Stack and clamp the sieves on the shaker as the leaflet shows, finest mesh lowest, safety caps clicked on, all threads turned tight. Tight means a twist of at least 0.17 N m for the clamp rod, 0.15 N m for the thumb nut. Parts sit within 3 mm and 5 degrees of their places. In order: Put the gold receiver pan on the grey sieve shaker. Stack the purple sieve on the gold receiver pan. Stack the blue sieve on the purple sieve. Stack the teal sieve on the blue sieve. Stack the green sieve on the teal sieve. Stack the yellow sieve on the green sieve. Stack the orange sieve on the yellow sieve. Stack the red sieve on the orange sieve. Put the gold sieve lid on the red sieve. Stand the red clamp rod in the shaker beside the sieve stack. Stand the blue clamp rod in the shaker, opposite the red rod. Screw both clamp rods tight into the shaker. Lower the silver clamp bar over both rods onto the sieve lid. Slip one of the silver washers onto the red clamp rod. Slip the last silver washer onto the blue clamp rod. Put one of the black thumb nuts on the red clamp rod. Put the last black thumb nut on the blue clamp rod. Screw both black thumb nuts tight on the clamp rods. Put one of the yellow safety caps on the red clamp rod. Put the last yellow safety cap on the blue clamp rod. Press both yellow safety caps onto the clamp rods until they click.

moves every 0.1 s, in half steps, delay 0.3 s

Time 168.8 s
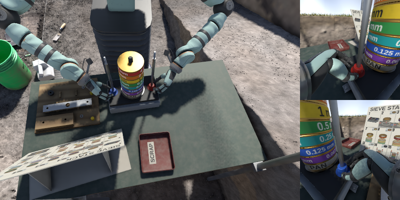C562 R461694360567570525536500407027t513519604i518560605m503557604e369626400 L516694373429571499499500600028t512480604i518440605m504441605e593639448

R529500527t508509500 L466498492t500501500i500508499m501505500
R505498543t509513500m500505502 L488498466t500501500i500504499m501508499
R482500534 L510496467i500499500
R470500506t500501500 L526496489m500501500
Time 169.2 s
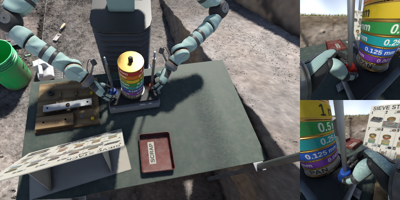C562 R466694360566571526536500407036t507509604i518559605m503556604e372628399 L509694374430571499498500600031t513480604i518439606m503434606e589644450

R462500492t498498500 L534498499m499499500
R458500494t498496500i500501500m499497499 L539498494t497497499i500497500m499497500
R467502499t499493500i499501499m499500499 L529496492t496498499i500495500m500494500
R484500503 Lm500494500
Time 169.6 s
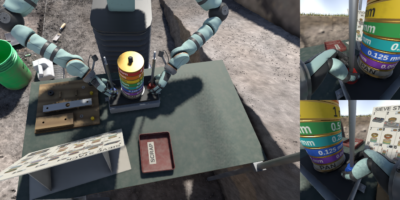C562 R465694365566570525536500407029t515521604i518560605m504565606e368630403 L511694369429571499499500600032t515485605i518441605m504442605e589643445

Lt499499500
Ri500498500m499502500 Lm500499500
R501500502497494503500 L493498505502494495500
R504498500495484509500t500501500i500500501 L491498508503484488500t501500500m500501500
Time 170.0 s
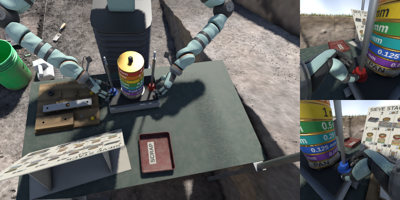C562 R459694364566570525536500407037t513515604i518566605m504564605e365627404 L516694368429571499499500600037t512485604i518437605m503436605e592638444

R507498501492476512500i500498500m499501501 L489496511504478483500
R511498500490472513500 L489496511505474481500
R511496500488472514500 L487496510504472479500t503499500
R512496502489472515500i501499500m500502501 L487496510504470479500
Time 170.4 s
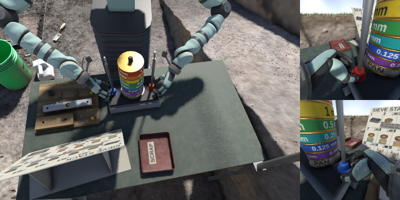C562 R459694364563573527541499409039t513514604i517566605m503564604e367624401 L515694369433574497493499600038t510485604i518436605m504435605e590643448

R512498502491470515500i501497500m500501501 L489496509504470479500
R511498500490470513500 L489496509504472479500
R511496500488472514500i500496500m500502501 L487496510505474481500e447538498
R511496500489472515500 L489496509504476483500
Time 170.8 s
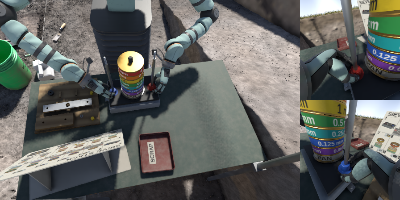C562 R461694363549581532559497419038t513515604i517566605m503564605e375614392 L513694370446583487473497596038t512486604i518436605m504436605e580655454

R509498501494480511500e536478483 L492496508502484488500t499500500
Ri499500500e513496495
Ri500501500 L499496503501498497500
R499498503500500500500
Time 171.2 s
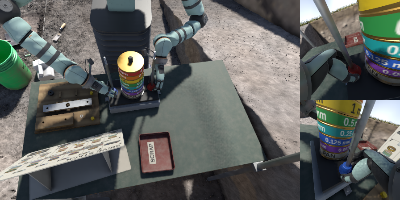C562 R463694363533588534575498434036t513515604i518563605m503563605e386604385 L512694372462590481455499589037t513485604i518436605m503436605e569663455

Ri500501500
Rm500501500
R501498502
hold
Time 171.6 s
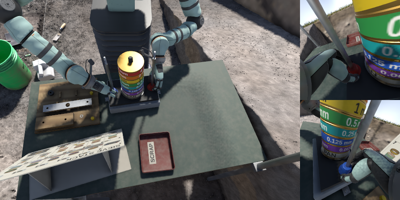C562 R463694363530589535577499437036t513515604i518563605m503564605e387603384 L511694372465592481452500588037t512485604i518436605m503436605e567665455

L501498502
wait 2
R503498501495490504500
R507496501492482508500t500503500i500497500m500498500 Lt500498500i500502500m500503500
R507498501494486507500t500508500i500492500m500492500 Lt500492500i500508500m500508500
Rt500512500i500488500m500488500 Lt500488500i500511500m500512500
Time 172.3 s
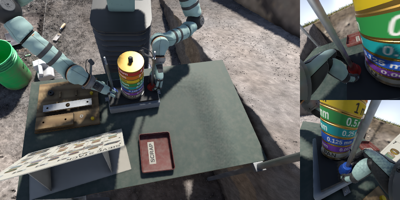C562 R463695363529589535578499437037t513515604i518564605m503564605e387603384 L512694372465592481452500588037t512485604i518436605m503436605e567665455

Rt500511500i500490500m500488500 Lt500489500i500512500m500511500
Rt500508498i500495498m500500499 Lt501496499i500503499m500500499
R497498503t502522492i499487495m500498497 Lt502483494i499511496m500503497
Rt504533484i499480490m500493495 Lt504471487i499519492m501508495
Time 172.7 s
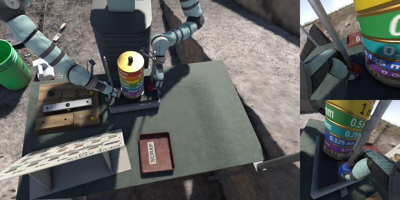C562 R464695362523591533583499444023t513521605i518556606m504556605e392601383 L512694372465592481452500588023t512478605i518442606m503443606e567665455

Rt503525489i499482493m500494497 Lt504470486i499521492m501510496
R500496500500504500500t502522492i500483494m500495499 L501496502500502500500t504469485i499524490m501513495
R500496500500516500500t503525490i500481493m501494498 L500496500500516500500m500514495
R498496501500528500500t503529488i500479492m501493498 L500496500500530500500
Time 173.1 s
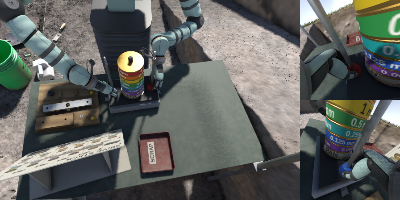C562 R464695363523591534583500444021t513524604i517557605m503556604e392601383 L512694372465592481452500588020t513475604i518442605m503443605e567665455

R499496503500536500500t504531486i499479491m500493497 L500496500500536500500
R499496503500536500500t505528488i498481492 L500496500500536500500e551456472
R499496503500536500500t507529487i497481492 L498496501500536500500
R499498503499538498500t508530486i498479491 L498496501501538502500
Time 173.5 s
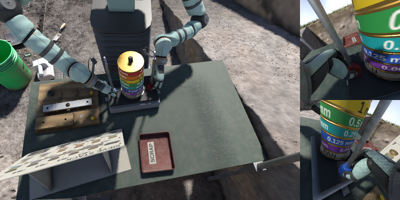C562 R464695363528591530574500433020t511523604i520556605m504556604e389602384 L512694372463592486465500594019t514475604i521443605m503444605e572662454

R498498501499538498500t509530486i498479491 L498496501501538502500
R498496501499536498500m501492497 L498496501500538500500
R499496503499536498500 L498496501501536502500
R496498502500538500500t512530487 L498496501501536502500t499468485
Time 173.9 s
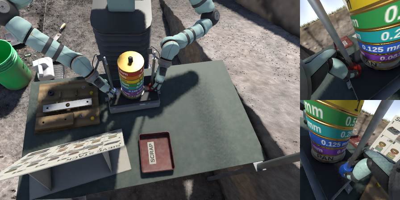C562 R464695363535591522553500415019t508524603i521555605m503556604e381608387 L512694372460592497492500600019t516475604i521444605m502445604e582653448

R496498502500538500500 L496496502500538500500
R499498503497538499500t514530486 L496496502500538500500t497468484m503511496
R499498503497538499500 L494496502503538501500
R497498503499538498500t516530486 L494496502503538501500
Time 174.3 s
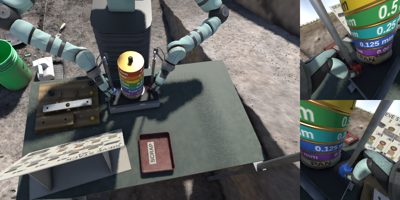C562 R464694363539591512528501404019t506524603i517556605m504556604e377616391 L512694372460592507519500598019t518476604i521444605m502446604e588643442

R500498504499538498500e515536509 L497496503500538500500
R502498506498536501500 L499494503500536500500
R506498504498522501500t516529486m500495498 L499494503500524500500t494468484i496522491e496476471
hold
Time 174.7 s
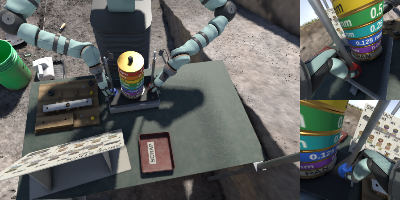C562 R464694363541591502504501400018t506525603i517556605m504555604e377625394 L512695371463591517541500591019t518476604i521445605m503444605e590633433

hold
Rt517529486i501478491
Rt512522492i500483494m500497499 Lt498476490i496516494m500509497
Rt505508498i499494498m500499500 Lt498491498i498505499m500503499
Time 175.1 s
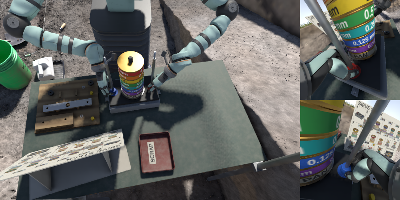C562 R463695363540591495488500401016t507526602i516556605m504553603e379629395 L511694372466592522556501583018t518475604i522447604m504444605e590629428

Rt499499500i497500500m500502501 Lt500501500i500499500m500499500
Rt500499500i499501500m500502500 L505496502t500501500i501499500m501499500
Rt501499500i499502500m500503500 Lt499501500i501499500m501498500
Rt502498500i499502500m500503500 Lt499502500i500499500m500498500
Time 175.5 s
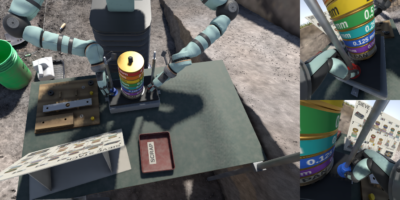C562 R463695363540591495488500401017t507525602i518556605m504552603e379629395 L511694372466592522556500583019t518476604i521446605m503444605e590629428

Rt503494501i499506500m500507501 Lt499507500i500496500m500495500
Rt506491501i500507500m500510501 Lt497509500i499492500m500492500
Rt507492501i501505500m500508501 Lt496507500i497491500m500494500
Rt505496501i501502500m500503501 Lt496503500i496496500m500499500
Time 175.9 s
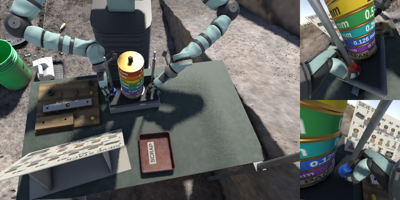C562 R464694363540591495488500401023t505522602i517558605m503556603e379630395 L512694372466591522556500583024t518478604i522442605m504441605e590628428

R499496503500498500500t502499501 L499496503500498500500i497500500
R499498503500490500500 L499498503500490500500
R498498501500480500500t501502500 L497498503500480500500t499500500i499502500
R497498499500472500500t500501500 L498498505500472500500
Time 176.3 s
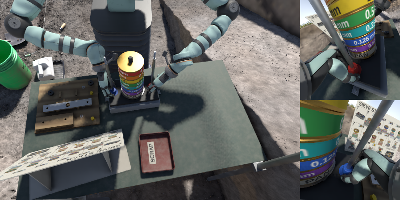C562 R464695363540591495488500401039t512513604i517565605m503565605e380630395 L512694372466591523556500583039t514486604i519434605m504435605e590628428

R499496498499468498500t500501500e492466491 L500496504500470500500
R500496500502468499500i500499500 L498496505500468500500
R500498500500468500500i500499500 L497498503500468500500t500499500
R497498499500468500500 L499498503500468500500
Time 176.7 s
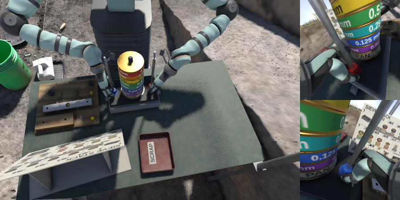C562 R464695363541591501504500400038t513514604i518565605m503564605e378626395 L512694372463591517542500591038t513486604i518436605m504436605e591630431

R497496499500470500500 L500498504500468500500
R500496500500472500500 L500496504499470498500
R500498500500474500500 L497496503497474499500
L497498503498486501500
